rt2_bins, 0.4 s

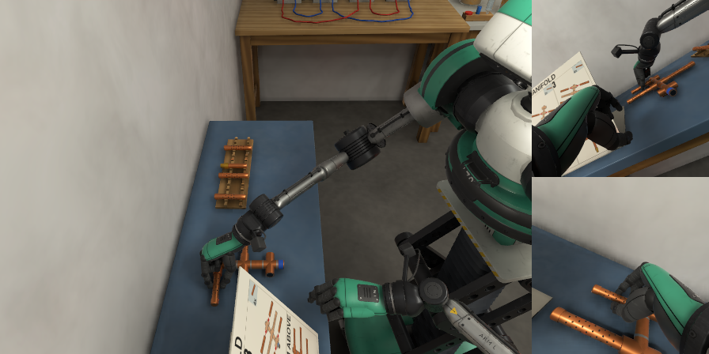R 647 -25 22, 18 35 -92, 98 -13 15, 7, tips 15 29 124, 16 58 126, 7 45 63, -10 43 56, -22 42 51. L 414 94 75, 51 -21 -83, -83 15 -54, 29, tips 15 -16 124, 15 -76 126, 6 -44 74, -10 -40 66, -21 -39 60. Base. Camera 570 479 837, -8 -72 -69, -99 14 -3

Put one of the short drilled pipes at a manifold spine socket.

0 125 115 149 113 121 151 197 128 120 128 127 139 128 128 128 131 128 127 131 128 128 130 128 128 128 128 128 128 179 128 128 128 128 128 128 128 128 128 128 128 128 128 128 128 128 128 128
